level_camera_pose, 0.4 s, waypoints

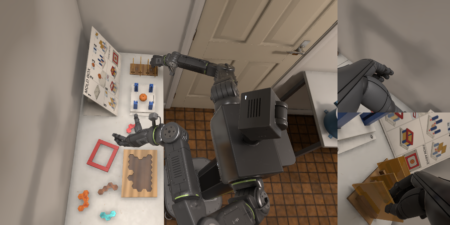R 98 1366 931, -1 89 45, -100 0 -1, 0, tips 13 34 105, 24 44 105, 6 45 106, -8 34 51, -17 32 46. L -35 864 327, -46 52 72, 68 -31 66, 81, tips 13 10 103, 18 -89 104, 3 -90 105, -11 -90 102, -24 -88 86. Base. Camera 1432, 12 91 41, 99 -13 0
R524841483499589545400500499000t500500500i500500500m500500500r500500500l500500500 L491716332454552572568469566081t500500500i500500500m500500500r500500500l500500500 B500500500

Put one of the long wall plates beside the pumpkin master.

R524832479498589545400499499000t504531483i493487494m498485491
